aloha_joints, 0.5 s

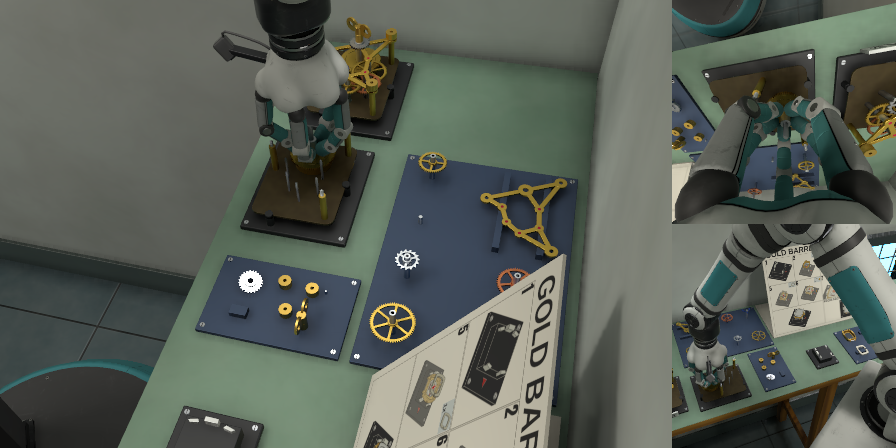R joints -4 38 112 0 31 11, 545 38 55, 0 0 -100, 99 -11 0, 14, tips 0 -15 146, 14 -5 146, 9 13 146, -9 12 146, -14 -5 145. Torso joints 768. Base. Camera 421 -609 711, 14 61 -78, 95 -30 -6
[-0.078, 0.656, 1.952, -0.008, 0.533, 0.192, 0.09, 0.000, -0.015, 0.146, 0.014, -0.005, 0.146, 0.009, 0.013, 0.146, -0.009, 0.012, 0.146, -0.014, -0.005, 0.145, 0.768, 0.000, 0.000, 0.000]

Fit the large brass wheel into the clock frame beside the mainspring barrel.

[-0.078, 0.639, 1.956, -0.008, 0.545, 0.192, 0.12, 0.000, -0.017, 0.147, 0.016, -0.005, 0.146, 0.010, 0.014, 0.146, -0.010, 0.014, 0.146, -0.017, -0.006, 0.147, 0.768, 0.000, 0.000, 0.000]
